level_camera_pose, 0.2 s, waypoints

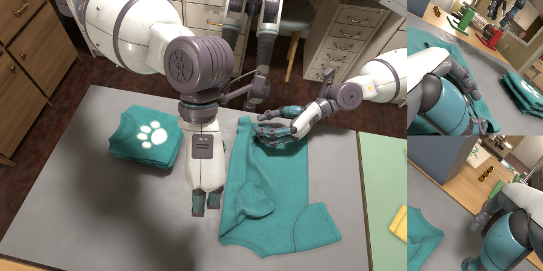R 8 503 172, -1 100 0, -4 0 -100, 46, tips 21 25 153, 30 91 155, 6 91 154. L 179 654 415, -90 38 20, 24 8 97, 31, tips 21 -32 153, 30 -84 155, 5 -84 155. Base. Camera 694, 0 87 50, 100 0 0
R502626293499600500496500400046t500500500i500500500m500500500 L545664354410538520524508597031t500500500i500500500m500500500 B500500500

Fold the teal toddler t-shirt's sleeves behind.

Rm500499500 L549662353411542519525508597030
